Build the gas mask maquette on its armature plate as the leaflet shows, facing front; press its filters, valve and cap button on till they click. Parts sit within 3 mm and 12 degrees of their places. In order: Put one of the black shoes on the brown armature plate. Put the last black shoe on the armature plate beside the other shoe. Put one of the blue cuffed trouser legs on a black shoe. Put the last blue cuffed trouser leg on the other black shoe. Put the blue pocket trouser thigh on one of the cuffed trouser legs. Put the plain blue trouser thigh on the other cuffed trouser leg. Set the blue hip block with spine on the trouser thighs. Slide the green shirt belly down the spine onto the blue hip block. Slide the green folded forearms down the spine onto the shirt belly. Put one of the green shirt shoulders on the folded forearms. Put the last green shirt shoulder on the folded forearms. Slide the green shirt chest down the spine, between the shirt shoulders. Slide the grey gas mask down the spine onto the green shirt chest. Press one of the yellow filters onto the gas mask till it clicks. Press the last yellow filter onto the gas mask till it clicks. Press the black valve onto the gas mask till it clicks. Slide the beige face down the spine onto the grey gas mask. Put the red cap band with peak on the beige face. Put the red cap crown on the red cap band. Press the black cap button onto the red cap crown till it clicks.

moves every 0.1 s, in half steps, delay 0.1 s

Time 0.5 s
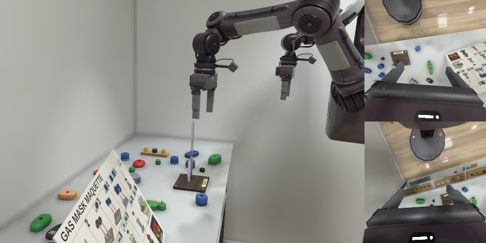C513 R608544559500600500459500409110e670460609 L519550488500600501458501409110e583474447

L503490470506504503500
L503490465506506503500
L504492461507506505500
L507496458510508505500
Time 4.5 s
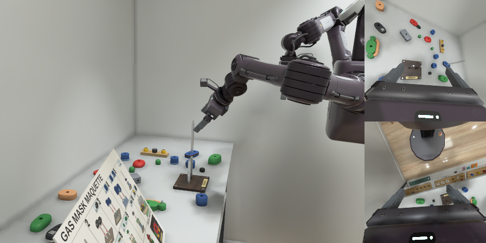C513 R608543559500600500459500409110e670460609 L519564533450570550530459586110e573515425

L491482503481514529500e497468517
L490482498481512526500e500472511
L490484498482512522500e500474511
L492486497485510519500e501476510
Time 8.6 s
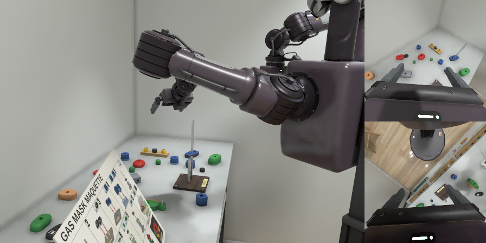C513 R582543520500600500418500442110e662461533 L487557543464562570589499546110e489502425

B501521481
B500513488
hold
hold
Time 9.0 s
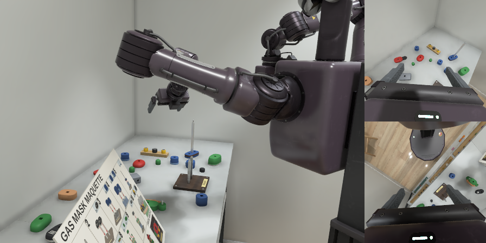C513 R579543517500600500415500447110e659461524 L485557545468562572591499541110e479502427

hold
hold
hold
hold
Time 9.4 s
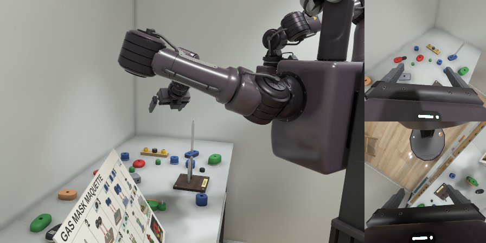C513 R579543517500600500415500447110e658460524 L486557545468562572591500542110e479502427

hold
hold
hold
L484506485497504500460
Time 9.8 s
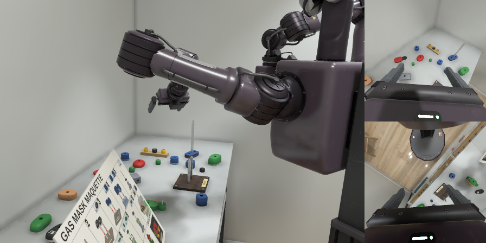C513 R579543517500600500415500447110e658460524 L485557545468562572591499542110e479503427

L457514469493508501460
L434520452490510501460
L422524442487512501500
L413528436484514501464
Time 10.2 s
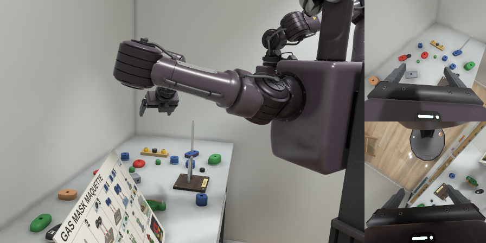C513 R579543517500600500415500447110e658460524 L474561537472566570593502536093e478508418

L408530433484516501500
L405532433484516501500
L404532431486516502500
L405532430486518502500
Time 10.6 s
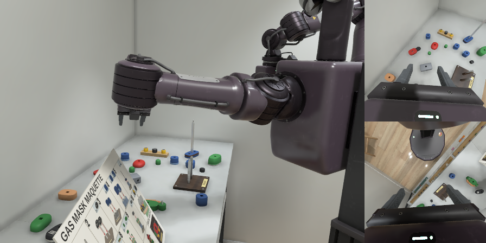C513 R579543517500600500415500447110e658460524 L453568523479574564597506524064e480517405

L406532429484518501500
L412534426484518501500
L419540422486518499500
L435550413486520499500
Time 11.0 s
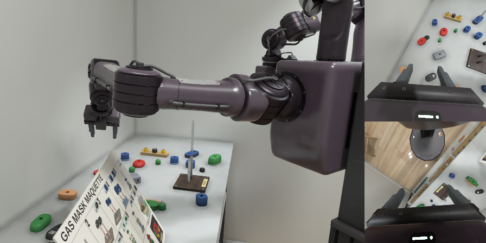C513 R579543517500600500415500447110e658461524 L432576507488580558599508509064e481520402

L453560402484522501500
L467566397486522499500
L476568397486520499500
L478570397486520499500
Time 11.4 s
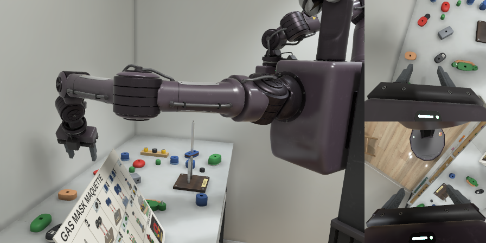C513 R579543517500600500415500447110e658461524 L422590485498586551599507492064e481522401

L481570397486522497500
L483566402487522498500
L482562407489520500500
L485556416490518498500
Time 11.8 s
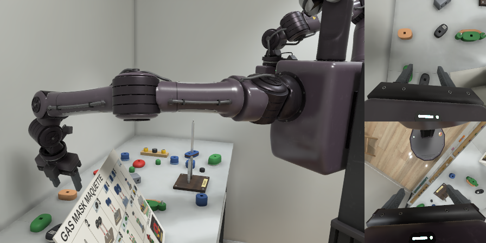C513 R579543517500600500415500447110e658461524 L417606463507591542597504475064e480523403

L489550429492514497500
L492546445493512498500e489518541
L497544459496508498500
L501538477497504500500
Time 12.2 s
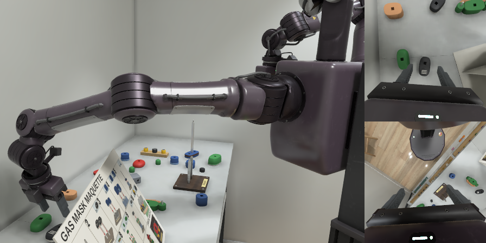C513 R579544517500600500415500447110e659461524 L414617449513592536594501465064e478525410

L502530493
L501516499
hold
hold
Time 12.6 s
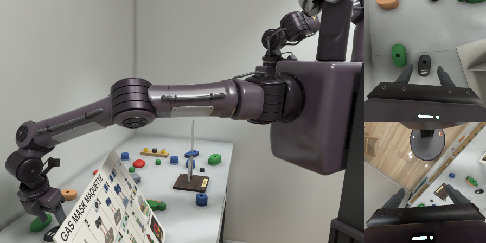C513 R579543517500600500415500447110e659461524 L414623447513593535593500464064e477528413

hold
hold
L498484474
L493474452500498500500
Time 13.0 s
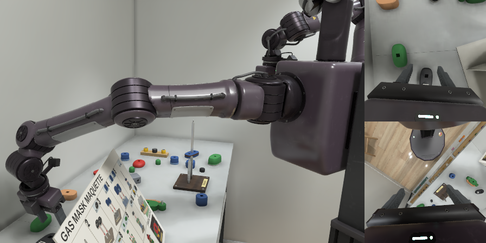C513 R579543517500600500415500447110e659461524 L414623447513593535593500464064e477528413

L491478443
L492488447500498500500
L496508466500498500500
L500522489
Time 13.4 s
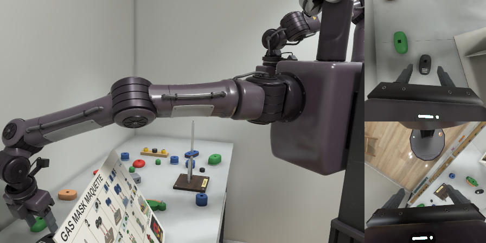C513 R579543517500600500415500447110e659461524 L411620435513593535594500466064e477528412

L504516499
hold
hold
hold
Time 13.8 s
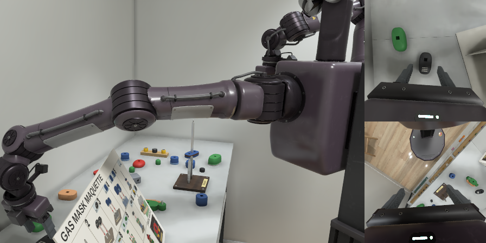C513 R579543517500600500415500447110e659461524 L411623435513593535594500466064e477530413

hold
L507522507
L509542516500502500500
L509544516
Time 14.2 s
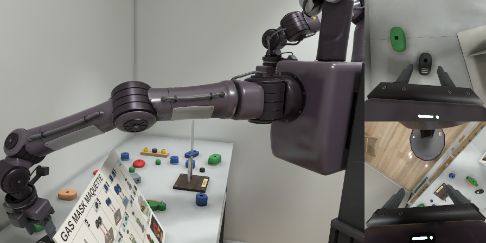C513 R579543517500600500415500447110e659461524 L411627436513593535594500465064e477530413

L507532513500500500460
L507516507500500500460
L506504503501500501460
L504500502501500501460
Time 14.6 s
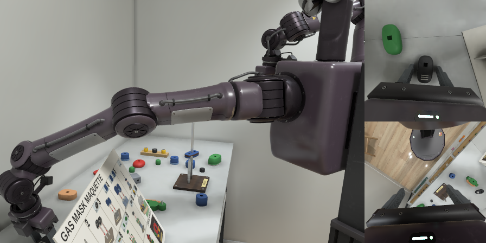C513 R579543517500600500415500447110e659461524 L412633438514593535594499465052e477534415

L503498500500500500460
L503498500500500500490
L503498500500500500490
L504498499499500501490
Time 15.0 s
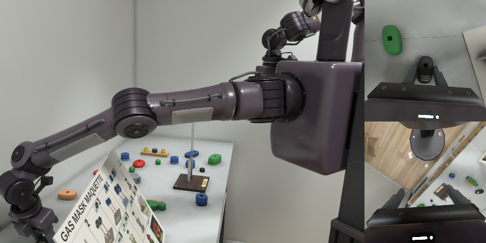C513 R579543517500600500415500447110e659461524 L412633438514593535594500465041e477534415

hold
hold
L503498497500500500500
hold
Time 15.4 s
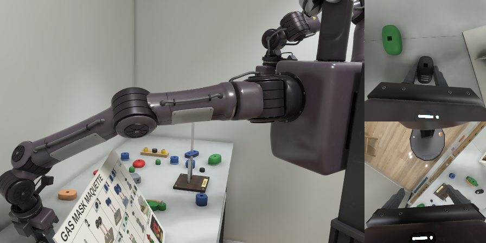C513 R579543517500600500415500447110e658461524 L412633438513593535594500465041e477534414

L503498500
hold
hold
L503472500
L506446503
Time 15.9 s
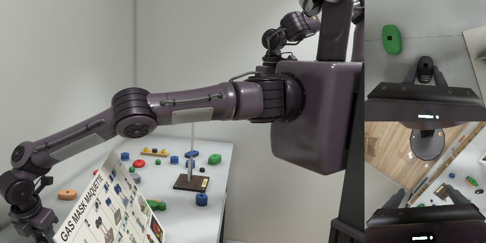C513 R579543517500600500415500447110e658461524 L412633438514593535594500465041e477534414

L515426516500496497500
L527422535499492493500
L546440564495486486500
L560464591494480481500
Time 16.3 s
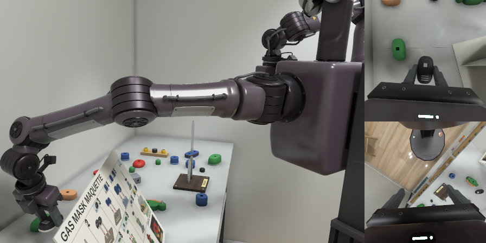C513 R579543517500600500415500447110e659461524 L416618444514593535595497469041e478527410

L567480602492478480500
L570488602491476481500
L571490600489476483500
L573486596488478484500
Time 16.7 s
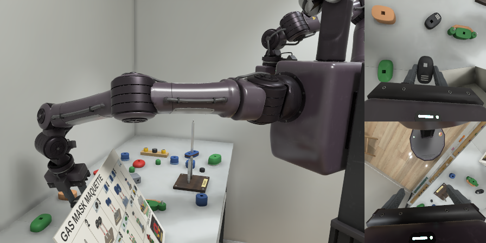C513 R579543517500600500415500447110e658461524 L430615466522592532597481487041e478525410

L576484593488478484500
L580482592486478485500
L582482588485476490500
L582480585485476492500e494488541
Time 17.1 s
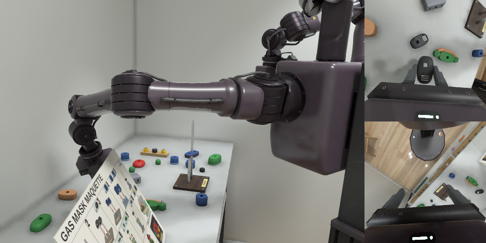C513 R579543517500600500415500447110e658461524 L446612487528593526595470506041e477525415

L585478582483476494500
L586476581482476495500
L588478577482476495500
L591476574482474498500
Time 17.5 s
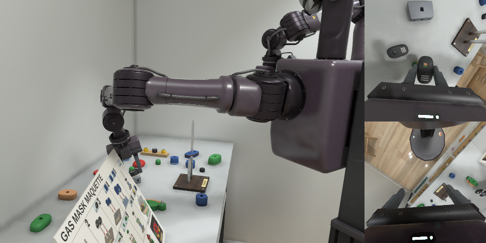C513 R579544517500600500415500447110e658460525 L464607505528594519591468527041e475523425

L592474570480472502500e503486571
L594474569480472505500e508474580
L594474566483470508500e515470584
L597474563484468512500e525460592
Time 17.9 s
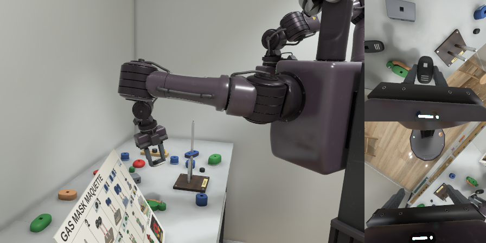C513 R579543517500600500415500447110e658461524 L484602521523597510583476550041e476519440

L598478559485466516500e536452598
L600478555486462521500e548448602
L600480552489458526500e561450604
L599484550493454531500e577452606
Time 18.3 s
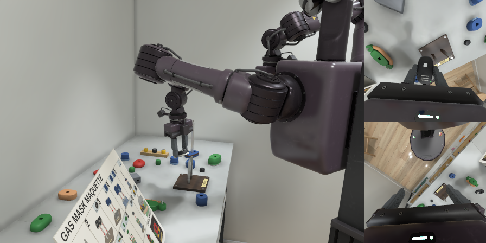C513 R579543517500600500415500447110e658460524 L505598534507600503568493573041e483509460

L586490546500454533500e587458600
L572494540507456534500e590466586
L554498532513460532500e587472570
L540502523515466527500e577482554
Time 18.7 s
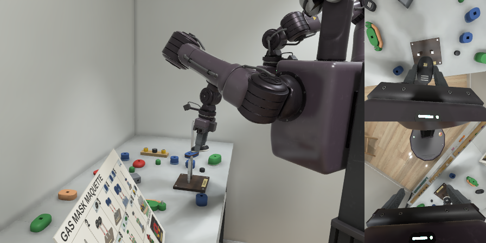C513 R579544517500600500415500447110e658460524 L523596544481598502541506591041e501500481

L526506517515474522500e565490541
L515508516515480519500e554494532
L500512511511488512500e533502521
L490516507505494506500
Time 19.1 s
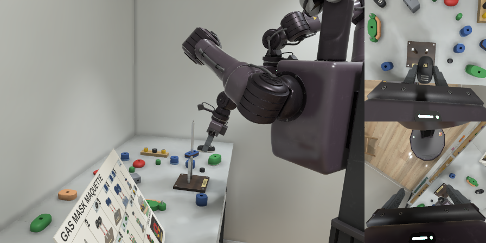C513 R579543517500600500415500447110e658460524 L528598548465593507523501597041e516496490

L490512501
hold
hold
hold
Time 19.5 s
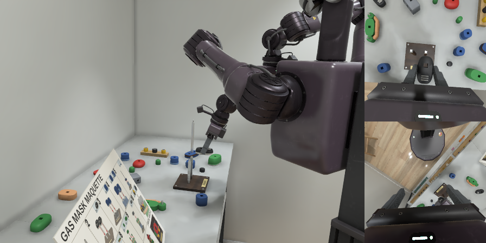C513 R579543517500600500415500447110e658461524 L526600549463593508521500598041e517497491

hold
hold
hold
L497498497
hold
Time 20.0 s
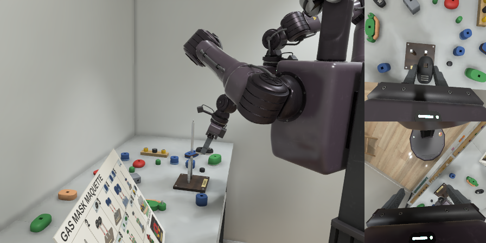C513 R579543517500600500415500447110e658461524 L526600549463593508521500598041e517497491

hold
hold
L477504502500498500500
L457510507
L456518508
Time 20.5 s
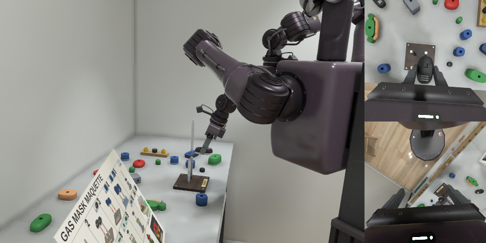C513 R579543517500600500415500447110e658461524 L524600549463593508520500598041e516498491

L466524504
L482524501
L496520498
hold
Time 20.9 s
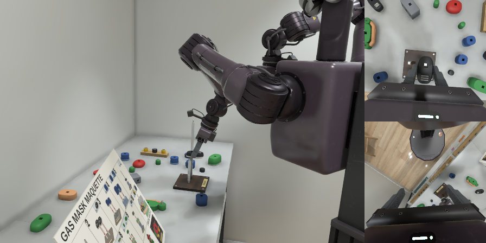C513 R579544517500600500415500447110e658461524 L517605551463593508520500598041e513501490

L503502497
hold
L501498499500500500500
hold
L503502497
L503526497
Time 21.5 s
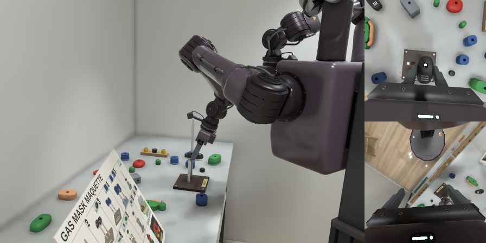C513 R579543517500600500415500447110e658461524 L517607551463593508520500598041e513502491

L501550499
L501566499
L503570497e497560514
L502562496e490568510
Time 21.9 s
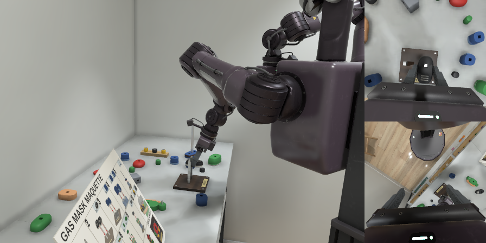C513 R579543517500600500415500447110e658461524 L517617551463593507520500598041e514508494

L502552496e491558505
L503538497e494546503
L501524499e496536501
L502512496e499520501
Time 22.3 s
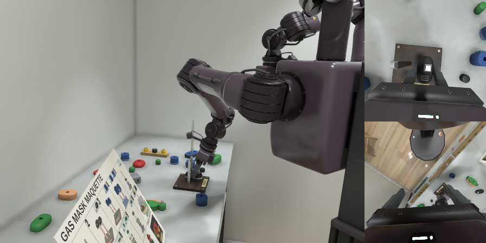C513 R579543517500600500415500447110e658460524 L517629551463592508520500598041e512520495

hold
hold
L503500497500500500510
hold
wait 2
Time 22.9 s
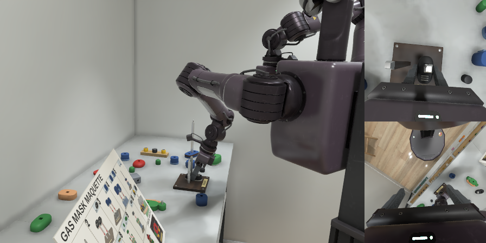C513 R579543517500600500415500447110e658461524 L517630551463592508520500598041e512522495

hold
L499498499
hold
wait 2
R499498499500514500500e491506514
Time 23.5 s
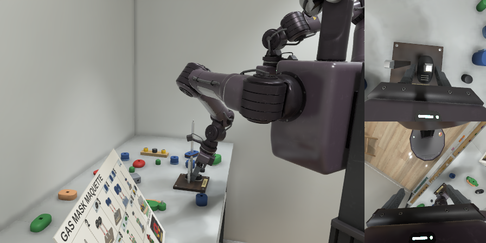C513 R579543517500600500415500447110e658461524 L517630551463593508520500598051e512522495

R497496503500530500500e486510526
R494496505500542500500e482516533
R495496507500552500500e479518533
R495494507500560500500
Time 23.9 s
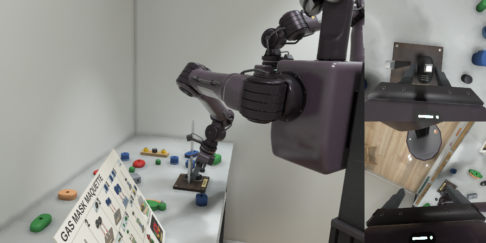C513 R579543518500600500407500464110e656463529 L517630551463593508520500598051e512522495

R494492508500564500500
R494492508500566497500
R494494508500566497500
R494494508500566500500e491500503
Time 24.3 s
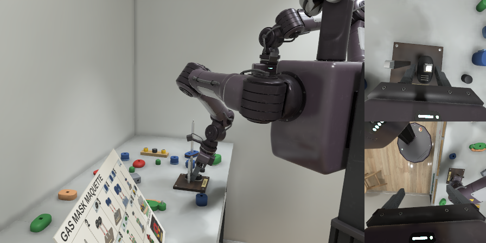C513 R577542521501600499401501512110e654465532 L517630551463593508520500598051e512522495

R494492508500566500500e494498500
R495492510500566500500e490502504
R495494510501566499500e488506508 L502494496
R495494510501566499500e487506509 L509476492
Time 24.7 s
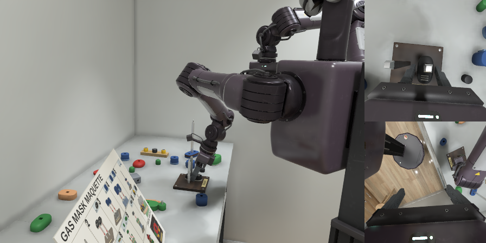C513 R576540523501600499419501559110e652465533 L517630551463593508520500598051e512522495

R494494508500566500500e490498498 L516456482
R494492508500566500500e495492491 L517448454500504500500
R495492510501566499500e490496495 L516450423500508500540
R494494508501566499500e490496495 L511454400500512500540
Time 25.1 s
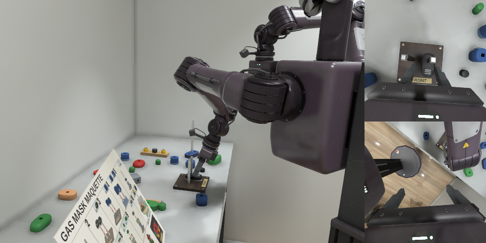C513 R575539526501600498458502591110e651465533 L520623546463592508521500598051e509516492

R494494508501566499500e492494491 L504458390499512499540
R495492510501566499500e492498497 L492462388499514499540
R494494511500566500500e492496497 L473468391500518500540
R494494511500566500500e493494493 L443478406500522500529
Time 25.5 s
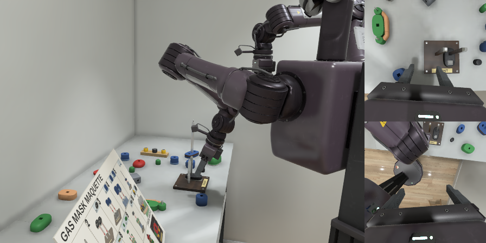C513 R573538528501600499508501600110e650464532 L520613524464593512531499595065e497507480

R497494511501566499500e490498498 L417486422499524499500
R495494510501566499500e489502502 L400496442500526500500
R495494510501566499500e490496493 L391502462501526501500
R497494511501566499500e490496493 L386508477501524501500e460550354
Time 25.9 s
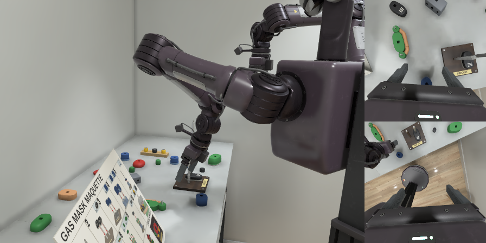C513 R572537531501600498555501583110e649463531 L503610507467593519548499588091e482504452

R500492511501566499500e490500501 L384510487500524503500e471580360
R501494513501566499500e492496494 L382512490500524503500e488582381
R499494514500566500500e492496494 L381512493500524503500e502564408
R500492511500566500500e492496494 L390510493501522504500
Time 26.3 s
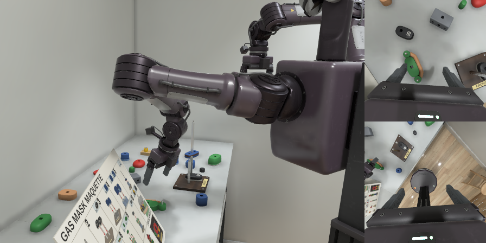C513 R571535534502600499589499546110e648463530 L478613504471592525563499578094e476518422

R501494513501566499500e490494493 L398510496501520504500
R501494513501566499500e487498498 L409508499503518503500
R501494513501566499500e489498497 L421510497503516503500
R498494513501566499500e489496494 L438516498503514503500
